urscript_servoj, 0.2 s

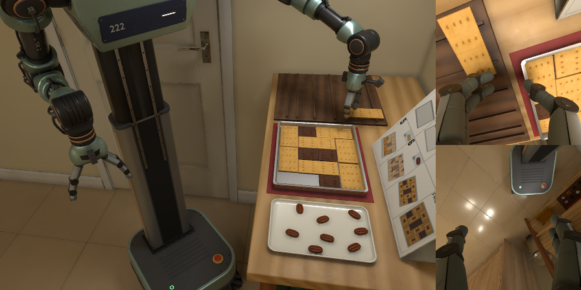R joints -40 2 141 1 -101 -89, 202 -239 98, 0 0 -100, 0 100 0, 126, tips 0 -75 146, 12 74 147, -12 74 147. L joints -18 64 85 66 -70 110, 342 581 65, 0 0 -100, 43 -90 0, 46, tips 0 32 145, 12 -31 146, -12 -30 146. Torso joints 916. Base. Camera 940 -309 728, -67 40 -62, 55 83 -6
servoj([-0.7004, 0.0286, 2.4660, 0.0213, -1.7641, -1.5485]) # right
rq_move(0) # right
set_thumb([0.000, -0.075, 0.146]) # right
set_index([0.012, 0.074, 0.147]) # right
set_middle([-0.012, 0.074, 0.147]) # right
servoj([-0.3205, 1.1209, 1.4766, 1.1511, -1.2130, 1.9219]) # left
rq_move(163) # left
set_thumb([0.000, 0.032, 0.145]) # left
set_index([0.012, -0.031, 0.146]) # left
set_middle([-0.012, -0.030, 0.146]) # left
set_torso([0.916])
set_base([0.000, 0.000, 0.0000])

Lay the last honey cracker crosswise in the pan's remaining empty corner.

servoj([-0.7001, 0.0277, 2.4659, 0.0203, -1.7644, -1.5492]) # right
servoj([-0.2666, 1.1176, 1.3344, 1.1897, -1.2110, 1.9419]) # left
rq_move(161) # left
set_index([0.012, -0.031, 0.147]) # left
set_middle([-0.012, -0.031, 0.146]) # left
